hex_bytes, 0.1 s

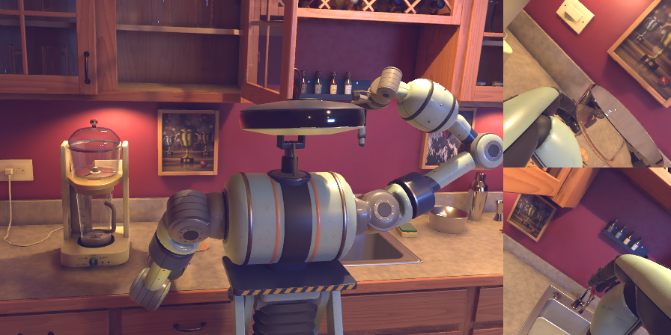R 306 268 1483, -5 96 29, -18 -30 94, 96, tips 15 -12 123, 21 106 124, 4 106 125, -13 107 122. L -174 700 1845, 56 23 80, 82 -1 -57, 69, tips 15 -5 124, 21 -89 126, 4 -89 125, -13 -88 122. Camera 1709, 1 25 97, 100 -4 0

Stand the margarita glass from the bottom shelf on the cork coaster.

8008008008008008000008008008008008008008008008008008008007FA7FE7E880080080045E800800800800800800800800800800800800
